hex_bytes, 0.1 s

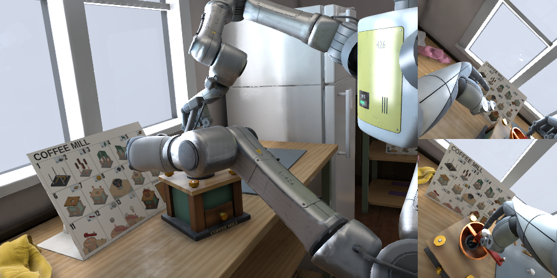R -49 230 1003, 0 100 1, -83 -1 56, 9, tips 16 33 134, 22 69 136, 7 49 68, -11 47 60. L -140 189 782, -6 24 97, 100 0 7, 16, tips 15 -28 135, 17 -74 135, 7 -47 80, -11 -43 71. Base. Camera 473, -2 23 97, 100 8 0

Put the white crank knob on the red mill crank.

800800800800800800E657FB7F17F7801814805800800800800800800800800800800800800D7A800800800800800800800800800800800800800800800
